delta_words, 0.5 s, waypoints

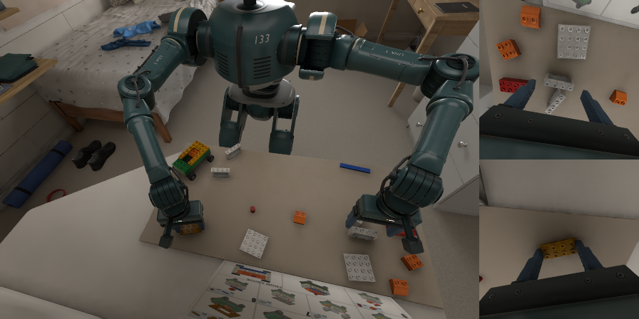R -197 631 239, -1 100 0, -100 -1 -10, 63. L 292 576 204, 0 100 0, -97 0 25, 88. Base. Camera 653, -6 79 61, 100 7 0

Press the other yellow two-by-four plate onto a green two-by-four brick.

R left 2 up 23 away 10 cw 1 close 10 L right 0 B500500500
